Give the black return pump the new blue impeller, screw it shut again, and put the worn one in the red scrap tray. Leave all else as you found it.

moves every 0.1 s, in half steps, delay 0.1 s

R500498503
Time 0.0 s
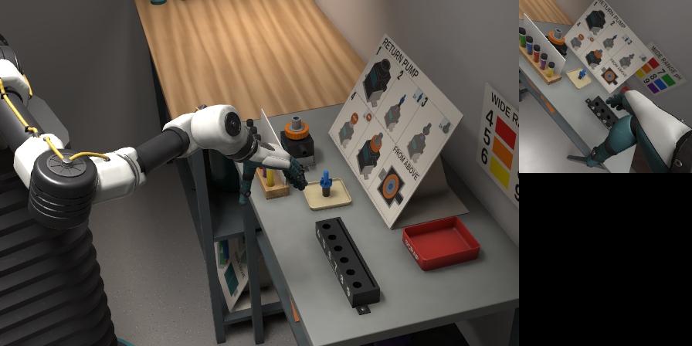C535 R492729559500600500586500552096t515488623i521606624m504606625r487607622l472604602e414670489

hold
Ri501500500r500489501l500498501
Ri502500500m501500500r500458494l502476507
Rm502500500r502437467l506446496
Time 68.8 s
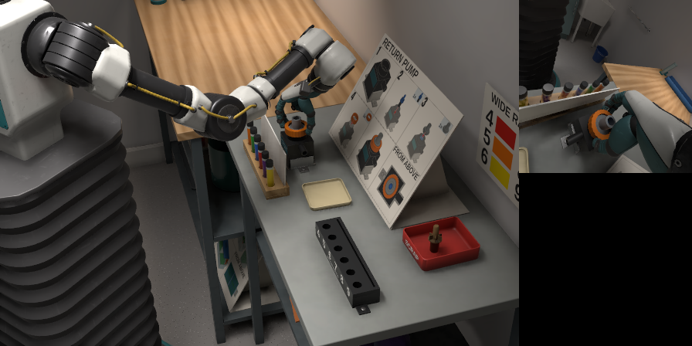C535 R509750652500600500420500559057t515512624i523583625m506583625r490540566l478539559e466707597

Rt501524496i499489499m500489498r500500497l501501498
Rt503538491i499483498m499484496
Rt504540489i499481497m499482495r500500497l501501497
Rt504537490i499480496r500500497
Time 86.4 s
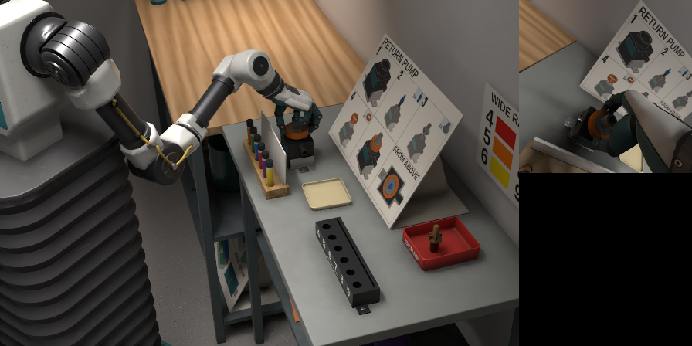C535 R509752652500600500598500518049t515515624i525579625m506579625r490543556l478541551e431731595

R499496502500534500500
R499496502499534502500
R499496502497536500500
R499496502499536502500
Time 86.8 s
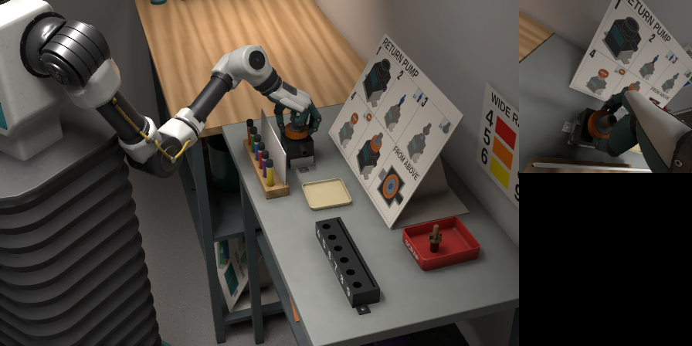C535 R509752652500600500600500495049t515515624i524579625m506579625r490543556l478541551e429730600

R499496502500536500500
R499496502500536500500
R499496502500534500500
R500496500499534502500
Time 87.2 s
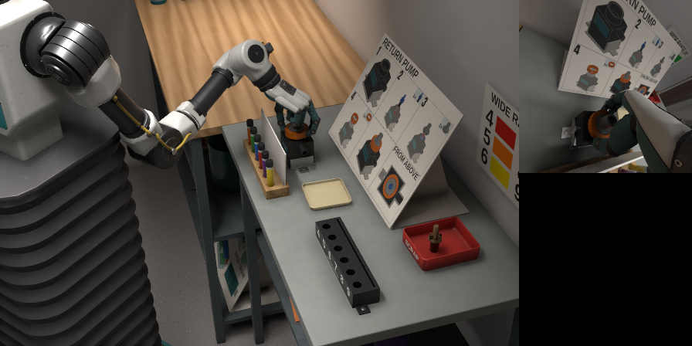C535 R509752652501600501596500471049t514515624i524579625m506579625r490543556l478541551e430727605

R500496500499536502500
R498494499499536502500
R498494499499532502500
R498494499499524502500t509539488i497480496
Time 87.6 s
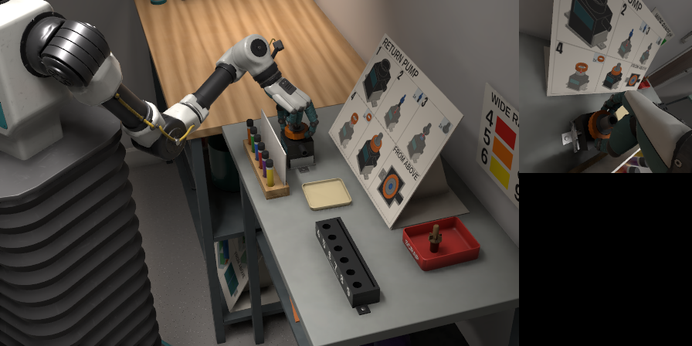C535 R509752653500600500586500450049t511515624i525578625m506579625r490543556l478541551e431725610

R497494497500516500500
R496496499500496500500t512538489i496482496m499481494
hold
hold
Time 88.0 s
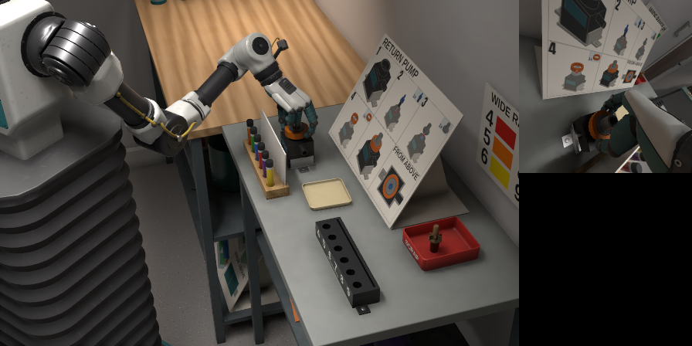C535 R509752653501600500584500446049t511514624i525578625m506579625r490543556l478541551e432723612

hold
Rt512539489m500481495
Rt509528494i498487498m500487497
Rt502508499i499496499m500496499
Rt500499500i500501500m500501500
Rt500497500i500503500m499503500
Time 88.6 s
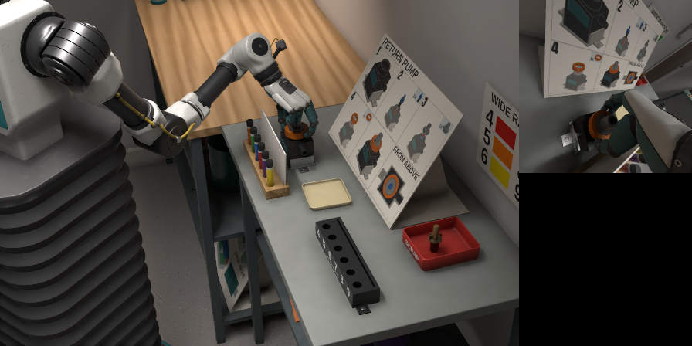C535 R509752653500600500585500447051t511513624i525579625m506580625r490543556l478541551e432724611

Rt501494500i500505500m499505500
Rt503488500i499513500m500512500r500499502l500499504
Rt503492500i499509500m500507500r500498506l500499503
Rt502497500i499503500m501502500r500499504l501498506
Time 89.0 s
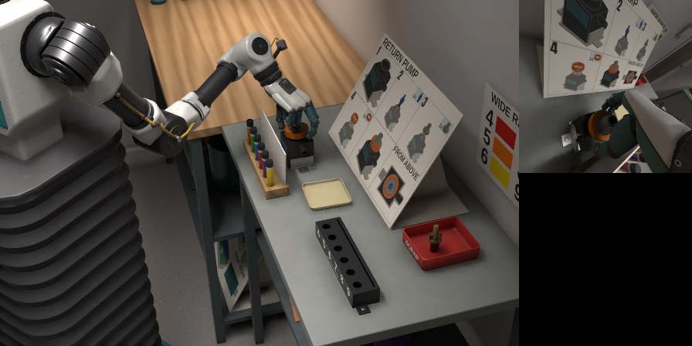C535 R509752652500600500584500446071t513504624i524589626m506589626r490542557l478541553e432723611

Rt501502500i500498500r500497504l501499504
Rt501502500i500498500r500498504l501499504
Rl500500502
hold
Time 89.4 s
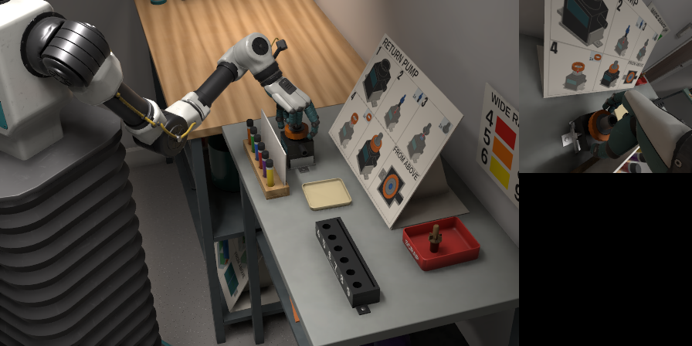C535 R509752653500600500584500446070t515504624i524589625m507589626r490539564l479539559e432723611

R498494499r500501502l500500501
R498480499
R497464500
R497446500
R497436500
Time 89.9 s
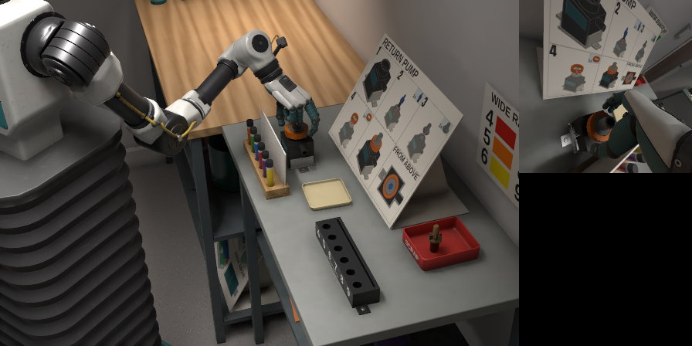C535 R509749652500600500584500446070t515504624i524589625m507589626r490540566l478539560e433723612

R496430499500492500500
R494428498500482500500
R488430498500462500500
R483436496500444500500t500493500i500507500m500507500
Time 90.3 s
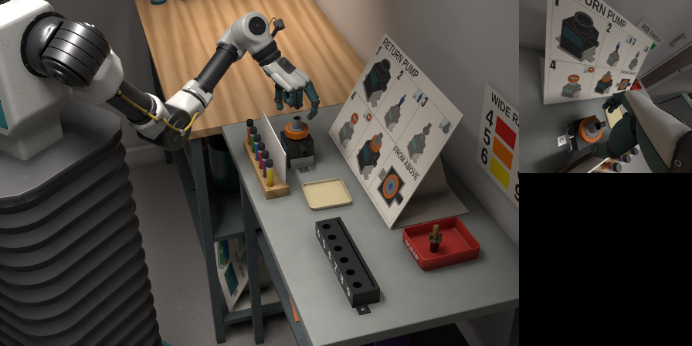C535 R509736652500600500587500451070t515504624i524589625m507589626r490540566l478539560e434721614

R474444494500432500500t500491500i500510500m500510500
R470452493500430500500
R464460493500430500500
R460466492500430500500
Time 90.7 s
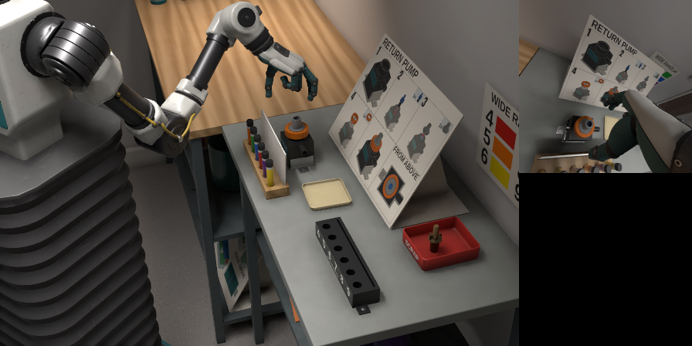C535 R505726651500600500600500490087t515496624i524598625m507598626r490540566l478539560e433724610

R455472491500430500500
R451476490500430500500
R448484487500434500500
R448492487500442500500
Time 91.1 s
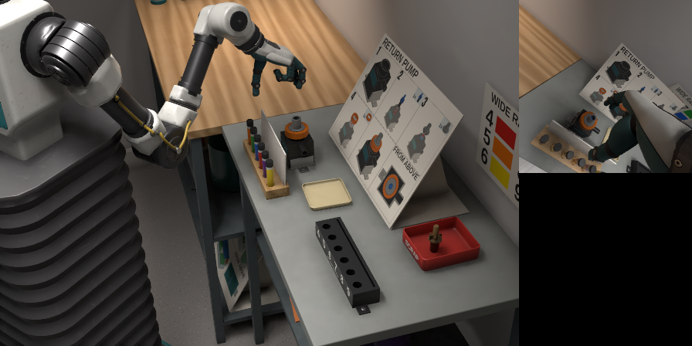C535 R497720650500600500593500537089t515495624i524599625m507599626r490540566l478539560e432727603

R458502491500458500500
R470506495500472500500
R484508497500484500500
R493506499500492500500
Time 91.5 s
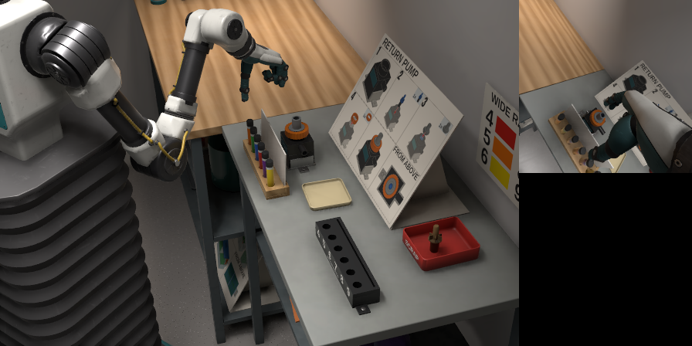C535 R489720648500600500577500564089t515495624i524599625m507599626r490540566l478539560e432730596

hold
hold
hold
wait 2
R496498502
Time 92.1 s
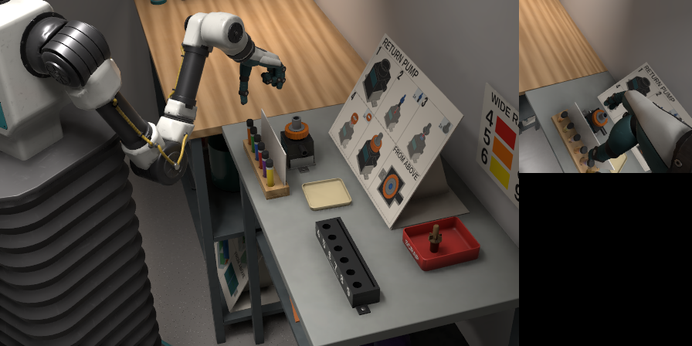C535 R489722647500600500574500567089t515495624i524599625m507599626r490540566l478539560e432731594

hold
hold
hold
hold
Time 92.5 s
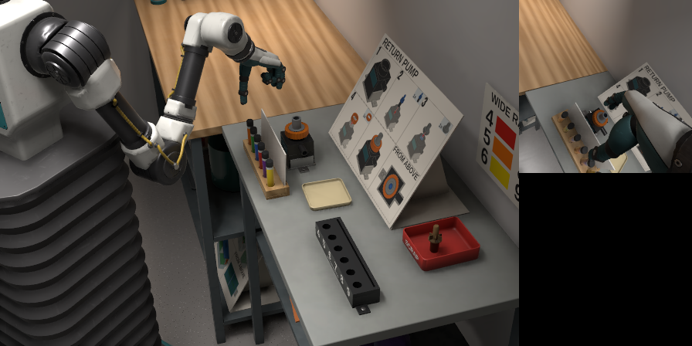C535 R488722648500600500575500567089t515495624i524599625m507599626r490540566l478539560e432731594

hold
hold
hold
hold
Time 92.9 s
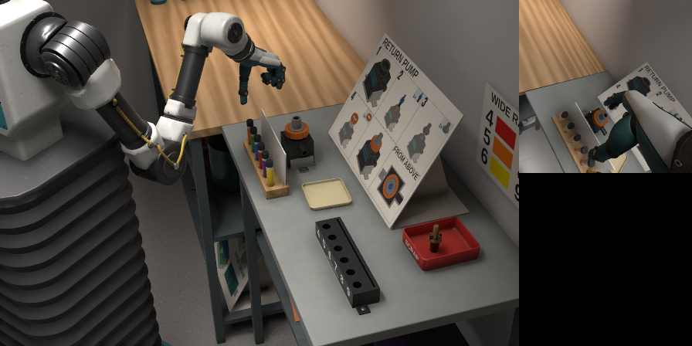C535 R488722648500600500575500567089t515495624i524599625m507599626r490540566l478539560e432731594

hold
hold
hold
hold
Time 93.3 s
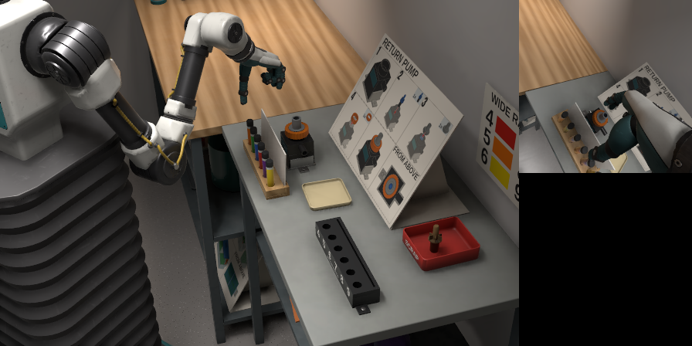C535 R488722648500600500575500567089t515495624i524599625m507599626r490540566l478539560e432731594

done
